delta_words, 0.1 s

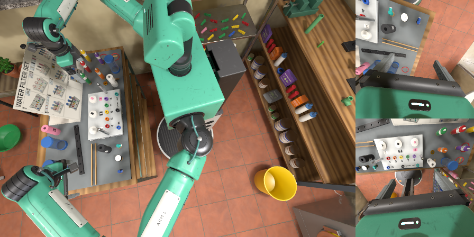R -441 597 431, 0 100 0, -27 0 96, 110. L -423 671 -31, 0 100 0, 27 0 -96, 110. Base. Camera 1836, -1 95 31, 100 1 0

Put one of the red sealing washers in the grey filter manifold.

R near 1 tipaway 0 L near 1 tipaway 0 B512559471
